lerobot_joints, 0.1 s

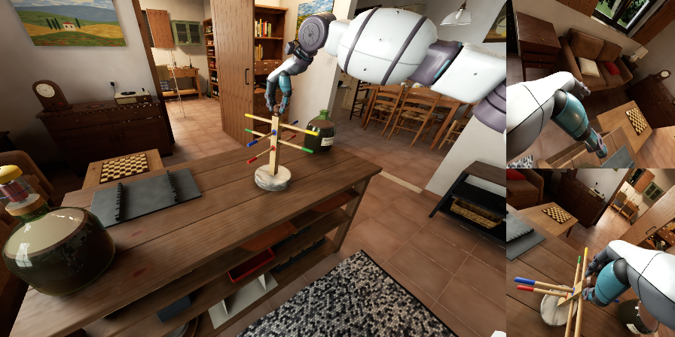R joints 148 63 -99 88 90 -68 18, 831 -433 342, -1 1 -100, 99 14 -1, 26, tips 21 35 153, 34 79 154, 8 82 154. L joints 56 53 24 127 43 -105 112, 649 532 358, 78 -36 -51, -23 -92 31, 119, tips 21 14 152, 30 -130 154, 6 -130 154. Torso joints 333. Base. Camera 244 -39 523, 75 -37 -55, -44 -90 0
{"right_j1.pos": 148.1, "right_j2.pos": 62.9, "right_j3.pos": -98.8, "right_j4.pos": 87.7, "right_j5.pos": 90.0, "right_j6.pos": -68.4, "right_j7.pos": 18.2, "right_grip.pos": 21, "right_thumb_x.pos": 21.4, "right_thumb_y.pos": 34.7, "right_thumb_z.pos": 152.7, "right_index_x.pos": 33.6, "right_index_y.pos": 79.3, "right_index_z.pos": 154.3, "right_middle_x.pos": 7.8, "right_middle_y.pos": 82.1, "right_middle_z.pos": 154.0, "left_j1.pos": 55.8, "left_j2.pos": 53.4, "left_j3.pos": 24.3, "left_j4.pos": 127.4, "left_j5.pos": 43.5, "left_j6.pos": -104.6, "left_j7.pos": 111.8, "left_grip.pos": 100, "left_thumb_x.pos": 21.4, "left_thumb_y.pos": 13.5, "left_thumb_z.pos": 151.9, "left_index_x.pos": 29.9, "left_index_y.pos": -129.6, "left_index_z.pos": 153.6, "left_middle_x.pos": 5.8, "left_middle_y.pos": -130.1, "left_middle_z.pos": 154.5, "t1.pos": 333.1, "forward.pos": 0.0, "left.pos": 0.0, "turn_left.pos": 0.0}

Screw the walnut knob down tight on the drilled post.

{"right_j1.pos": 145.0, "right_j2.pos": 61.5, "right_j3.pos": -94.6, "right_j4.pos": 91.6, "right_j5.pos": 75.2, "right_j6.pos": -77.6, "right_j7.pos": 45.3, "right_grip.pos": 9, "right_thumb_x.pos": 25.3, "right_thumb_y.pos": 67.2, "right_thumb_z.pos": 140.8, "right_index_x.pos": 31.1, "right_index_y.pos": 63.6, "right_index_z.pos": 149.3, "right_middle_x.pos": 7.6, "right_middle_y.pos": 66.3, "right_middle_z.pos": 148.0, "left_j1.pos": 55.4, "left_j2.pos": 53.2, "left_j3.pos": 24.3, "left_j4.pos": 127.4, "left_j5.pos": 43.3, "left_j6.pos": -104.4, "left_j7.pos": 111.7, "left_grip.pos": 100, "left_thumb_x.pos": 21.3, "left_thumb_y.pos": 13.5, "left_thumb_z.pos": 151.9, "left_index_x.pos": 29.9, "left_index_y.pos": -129.5, "left_index_z.pos": 153.6, "left_middle_x.pos": 5.8, "left_middle_y.pos": -130.0, "left_middle_z.pos": 154.5, "t1.pos": 335.4, "forward.pos": 0.0, "left.pos": -0.1, "turn_left.pos": 0.0}
